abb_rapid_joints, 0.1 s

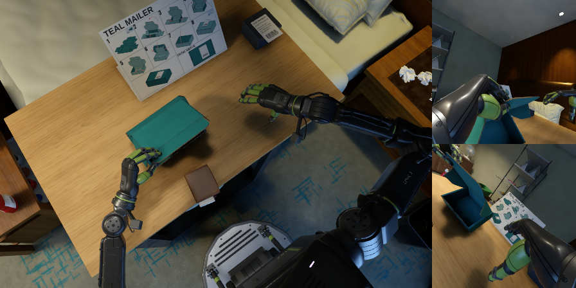R joints 50 80 -47 122 69 -39 21, 484 -271 196, 34 17 -93, 83 41 38, 96, tips 15 -12 123, 21 104 125, 4 106 125, -12 107 122, -29 104 102. L joints 36 44 -37 102 138 -21 -35, 523 74 241, 13 -95 -29, -72 11 -69, 0, tips 14 -38 124, 22 -50 124, 4 -53 125, -13 -52 121, -27 -52 109. Torso joints 360. Base. Camera 225 81 1125, 25 -18 -95, -58 -81 1
T_ROB_R: MoveAbsJ [50.2,80.4,-46.7,122.4,69.2,-39.4,21.1], vmax, fine, tool0;
T_ROB_R: g_MoveTo 96.0;
T_ROB_R: Set_thumb [15.2,-12.1,122.7];
T_ROB_R: Set_index [20.7,104.4,124.6];
T_ROB_R: Set_middle [3.9,106.0,125.2];
T_ROB_R: Set_ring [-12.0,106.9,121.7];
T_ROB_R: Set_little [-28.5,104.3,102.3];
T_ROB_L: MoveAbsJ [35.8,44.1,-37.3,102.4,137.7,-20.5,-34.7], vmax, fine, tool0;
T_ROB_L: g_MoveTo 0.0;
T_ROB_L: Set_thumb [14.4,-38.0,123.9];
T_ROB_L: Set_index [22.0,-49.9,124.3];
T_ROB_L: Set_middle [3.6,-52.9,125.1];
T_ROB_L: Set_ring [-12.8,-51.9,120.9];
T_ROB_L: Set_little [-27.5,-51.9,109.3];
Set_torso [360.3];
Set_base [0.0,0.0,0.0];

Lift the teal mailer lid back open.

T_ROB_R: MoveAbsJ [50.1,80.4,-46.8,122.4,69.1,-39.3,21.1], vmax, fine, tool0;
T_ROB_R: Set_thumb [15.3,-12.9,123.0];
T_ROB_R: Set_index [20.8,106.2,124.4];
T_ROB_R: Set_middle [3.9,106.2,125.2];
T_ROB_R: Set_ring [-12.0,107.1,121.7];
T_ROB_R: Set_little [-28.5,104.5,102.4];
T_ROB_L: MoveAbsJ [44.2,46.3,-46.6,99.2,137.8,-16.2,-23.6], vmax, fine, tool0;
T_ROB_L: Set_thumb [18.5,-63.6,113.3];
T_ROB_L: Set_index [19.9,-35.3,117.4];
T_ROB_L: Set_middle [3.8,-53.0,124.0];
T_ROB_L: Set_ring [-11.8,-46.2,118.4];
T_ROB_L: Set_little [-26.7,-49.4,108.6];
